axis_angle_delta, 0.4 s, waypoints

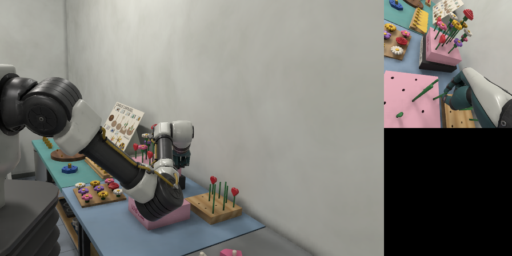R 514 -430 142, 0 0 -100, 100 5 0, 0, tips 15 37 124, 17 55 125, 6 44 69, -10 41 61, -22 40 55. Base. Camera -632 -452 587, 98 -3 -22, -2 -100 5

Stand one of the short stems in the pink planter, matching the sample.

position: -0.4 0.0 -1.8; rotation: -0.31 -0.60 -0.74 0.6; gripper: 0.0; thumb: 0.0 0.3 -0.1; index: 0.0 -0.3 -0.1; middle: 0.0 0.0 0.0; ring: 0.0 0.0 0.1; little: 0.1 0.0 0.0
base: 0.0 0.0 0.0
